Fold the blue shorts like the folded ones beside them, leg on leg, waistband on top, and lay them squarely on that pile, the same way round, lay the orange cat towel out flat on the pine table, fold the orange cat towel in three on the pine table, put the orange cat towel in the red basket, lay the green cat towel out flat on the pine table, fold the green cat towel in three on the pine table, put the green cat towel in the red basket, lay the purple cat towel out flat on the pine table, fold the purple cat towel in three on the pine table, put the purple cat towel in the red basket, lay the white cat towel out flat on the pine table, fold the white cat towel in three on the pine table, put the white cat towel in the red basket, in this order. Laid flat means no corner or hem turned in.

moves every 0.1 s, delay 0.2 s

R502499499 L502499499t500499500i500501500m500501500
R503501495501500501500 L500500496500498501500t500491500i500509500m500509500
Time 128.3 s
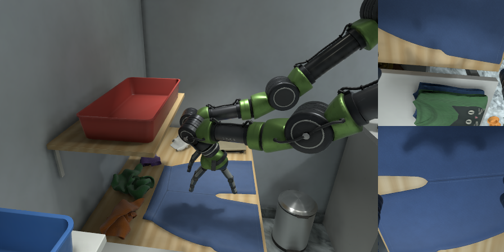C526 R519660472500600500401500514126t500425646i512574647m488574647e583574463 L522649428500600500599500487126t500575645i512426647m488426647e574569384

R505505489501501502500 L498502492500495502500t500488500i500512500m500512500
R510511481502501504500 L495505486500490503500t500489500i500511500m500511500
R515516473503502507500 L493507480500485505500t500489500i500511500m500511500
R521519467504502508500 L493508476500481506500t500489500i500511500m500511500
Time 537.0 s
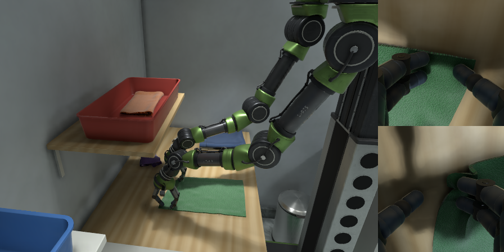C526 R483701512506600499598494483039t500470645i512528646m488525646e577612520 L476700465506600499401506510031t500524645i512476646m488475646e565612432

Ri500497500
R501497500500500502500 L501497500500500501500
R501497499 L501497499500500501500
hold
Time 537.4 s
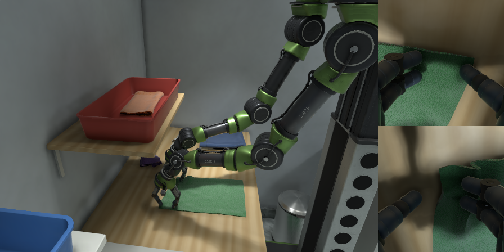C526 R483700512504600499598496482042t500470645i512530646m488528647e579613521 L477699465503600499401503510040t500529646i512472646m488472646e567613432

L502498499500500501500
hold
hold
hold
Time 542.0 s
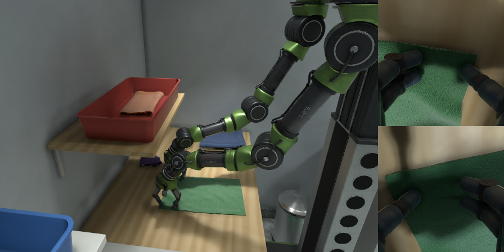C526 R483700512509600499598491483043t500468646i512529646m488528647e575611520 L477701466501600500401501510041t500530646i512472647m488471647e567613432

R492499502500500503500t500500499
R493501502500500503500t500503499
R494502502t500504499
R498504501501500502500
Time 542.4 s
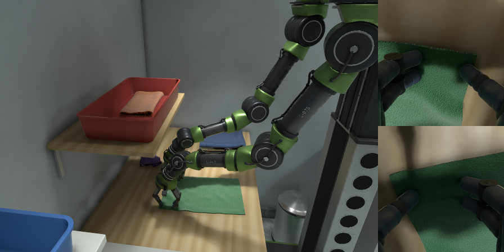C526 R481700513505600499598495483045t500467646i512529646m488528647e576612520 L477701466501600500401501510041t500530646i512471647m488471647e568613432

R499503500
R501503500
hold
hold
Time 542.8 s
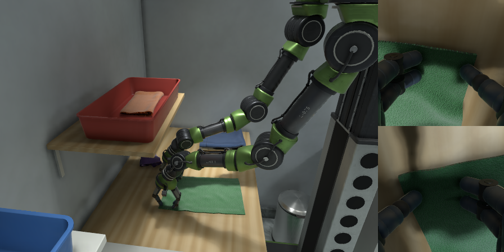C526 R479701513502600500599498483041t500471645i512529646m488528647e574611520 L477701466501600500401501510041t500530646i512471647m488471647e568613432

hold
R501502500t500500501i500500501 L501501500
R501503500 L501502500
L501503500
R502503500
Rt500499500i500499500 L501502499
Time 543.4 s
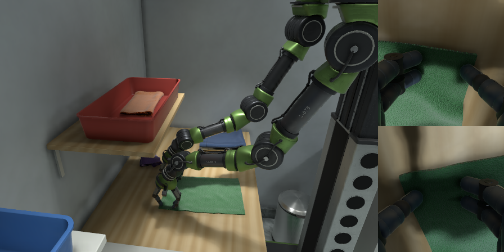C526 R479701513502600500599498483040t500471646i512529647m488529647e574611520 L477701466501600500401501510042t500530646i512471647m488471647e567613432

Rt500498500 Li500499500
hold
R502502500
Lm500500499
hold
Rt500498501
hold
Rt500503500i500495499m500496500 Lt500496500i500503500m500503501
Rt500505500i500494500m500495500 Lt500495500i500504500
Li500505500m500504501
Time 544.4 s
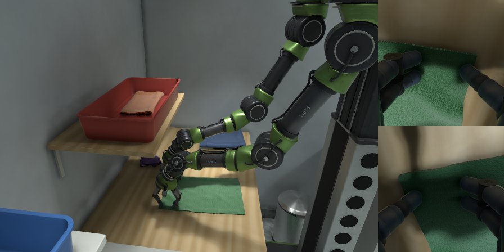C526 R479701513502600500599498483041t500471646i512529647m488528646e574611520 L477701466501600500401501510041t500530646i512471646m488471646e567613432

R502503500t500505500i500495500m500495500 L501502500t500495500i500504500m500505500
Rt500505500i500495500m500495500 Lt500495500i500504500m500505500
Rt500505500i500494500m500495500 Lt500495500i500504500m500505500
Rt500505500m500495500 Lt500495500i500504500m500505500
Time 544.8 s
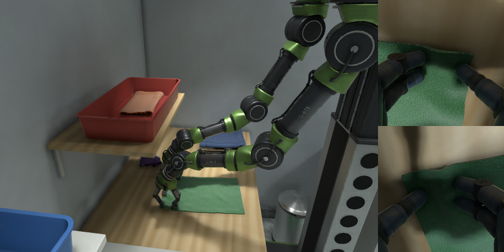C526 R479701513502600500599498483030t500476645i512523647m488523646e574611520 L477701466501600500401501510031t500524645i512476646m488476647e567613432

Rt500505500i500494500m500495500 Lt500495500i500504500m500505500
R502502500t500504500i500494500m500495500 Lt500495500i500504500m500505500
Rt500504500i500494500m500495500 Lt500495500i500504500m500505500
Rt500504500i500494500m500495500 Lt500495500i500504500m500505500
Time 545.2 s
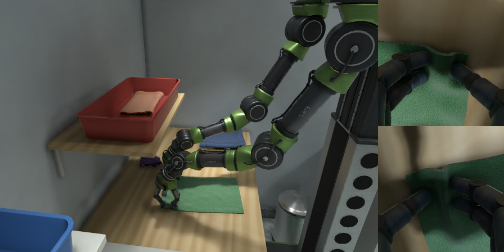C526 R479701513502600500599498483021t500481645i512518647m488519646e574611520 L477701466501600500401501510023t500519645i512479646m488480647e567613432

R502503500t500504500i500494499m500495500 Lt500495500i500504500m500505500
Rt500504500i500494499m500495500 Lt500495500i500504500m500505500
Rt500504500i500494500m500495500 Lt500495500i500505500m500505500
Rt500504500m500495500 Lt500495500i500505500m500505500
